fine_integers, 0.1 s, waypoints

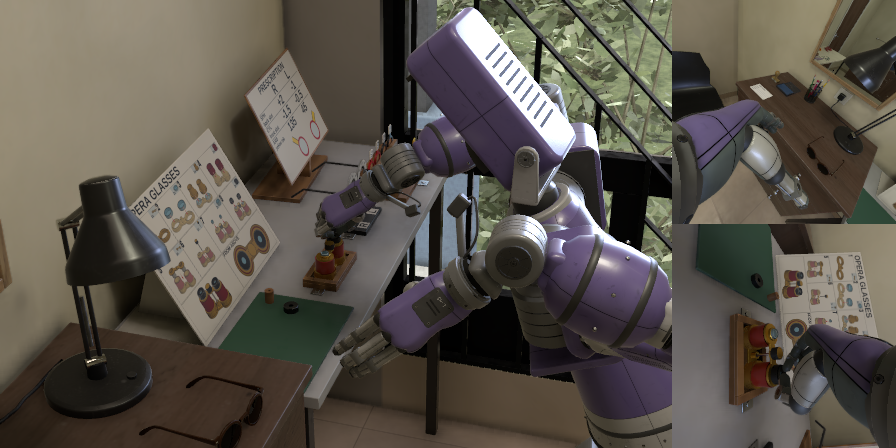R 473 -426 71, 32 -47 -83, 82 57 0, 0, tips 17 36 106, 18 57 108, 6 44 74, -10 40 66. L 296 363 382, 48 -57 -67, -62 -76 20, 96, tips 15 12 123, 21 -106 124, 4 -106 125, -13 -107 122. Base. Camera 162 1536 1169, 14 -87 -48, -99 -14 -2
47284,-42572,7096,12039,22876,-3716,0,1718,3644,10622,1844,5749,10796,634,4362,7448,-985,4037,6630,29623,36311,38236,24114,-7427,9449,9600,1501,1196,12309,2111,-10564,12424,396,-10617,12531,-1256,-10691,12154,0,0,0

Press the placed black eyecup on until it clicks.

47305,-42626,6198,12059,22956,-3751,0,1749,3657,10569,1827,5782,10815,550,4381,7419,-964,4038,6662,29552,36312,38321,24115,-7423,9447,9600,1500,1196,12309,2111,-10563,12425,396,-10617,12531,-1257,-10692,12154,10,0,8
